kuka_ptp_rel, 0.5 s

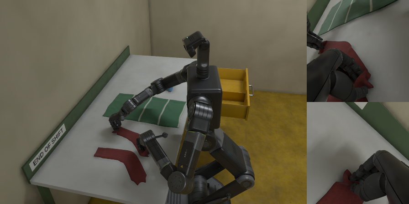R joints 54 24 -70 92 19 -79 72, 542 -78 816, 5 -1 -100, 99 -13 5, 0, tips 16 34 124, 24 47 125, 4 45 125, -12 47 122, -27 49 109. L joints 19 46 -43 128 55 -63 -14, 308 102 816, 1 -4 -100, -37 93 -4, 20, tips 15 -22 125, 21 -58 126, 4 -56 126, -13 -57 121, -28 -55 109. Torso joints 300. Base. Camera 101 1240 1932, 11 -82 -56, -99 -10 -5

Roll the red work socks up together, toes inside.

R: PTP_REL {A1 0.06, A2 -0.09, A3 0.02, A4 -0.17, A5 0.03, A6 0.05, A7 -0.06}
L: PTP_REL {A1 -0.06, A2 0.09, A3 0.02, A4 0.08, A5 0.01, A6 0.05, A7 0.01}
L: GRIP(0.4)
L: SET_thumb({thumb_x -0.2, thumb_y -9.7, thumb_z 0.0})
L: SET_index({index_x 0.1, index_y 8.3, index_z -0.9})
L: SET_middle({middle_x -0.1, middle_y 6.3, middle_z 0.0})
L: SET_ring({ring_x 0.0, ring_y 7.4, ring_z 0.1})
L: SET_little({little_x -0.1, little_y 3.1, little_z 0.1})
